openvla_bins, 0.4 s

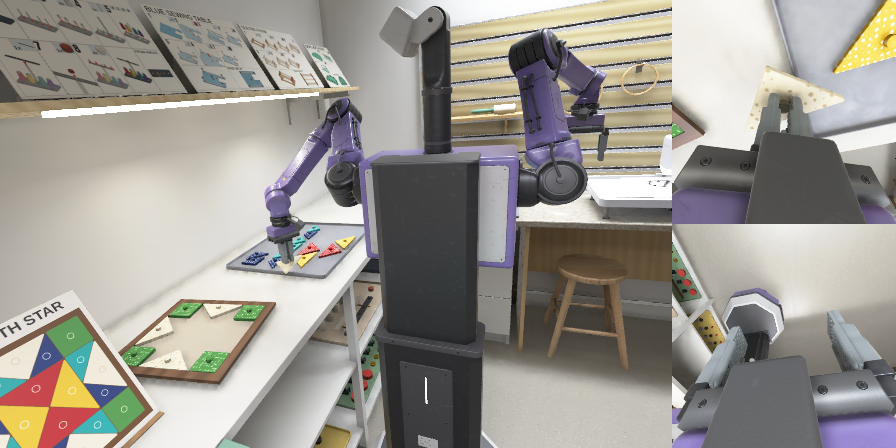R 730 -201 1113, 11 94 32, 91 4 -41, 94. L -163 116 1245, 11 94 32, 78 -28 56, 13. Base. Camera 564, -11 -94 -32

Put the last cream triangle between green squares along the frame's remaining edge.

128 128 128 128 128 128 255 104 153 62 127 123 126 0 128 128 128
